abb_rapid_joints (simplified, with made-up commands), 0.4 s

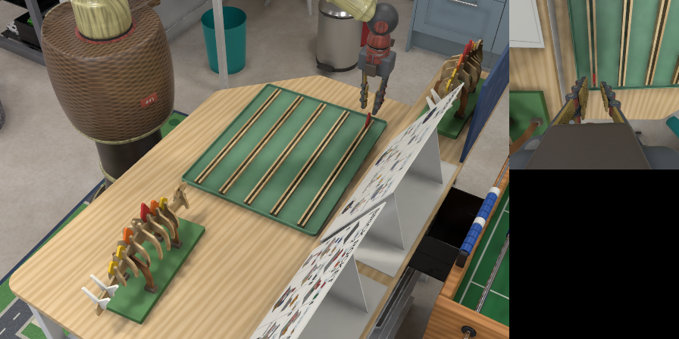R joints -32 63 16 42 0 59 107, 712 432 94, 0 0 -100, -96 -28 0, 26. Torso joints 294. Base. Camera 1472 -710 1171, -53 47 -71, 69 72 -3
MoveAbsJ [-32.5,62.8,16.0,42.3,-0.3,58.7,106.6], v10, fine, tool0;
g_MoveTo 26.0;
Set_torso [294.2];
Set_base [0.0,0.0,0.0];

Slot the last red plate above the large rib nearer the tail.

MoveAbsJ [-32.4,65.9,16.0,40.6,0.3,57.2,106.2], v100, fine, tool0;
Set_base [0.0,0.2,0.0];
